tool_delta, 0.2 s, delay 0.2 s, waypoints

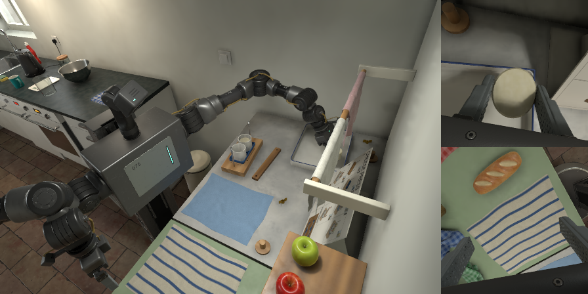R -424 695 331, 0 100 0, -59 0 81, 110. L 407 902 910, 47 82 -33, -58 0 -81, 52. Base. Camera 1026, -10 66 75, 99 14 0

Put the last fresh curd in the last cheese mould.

R500500500 L478513469490500513499 B500500499
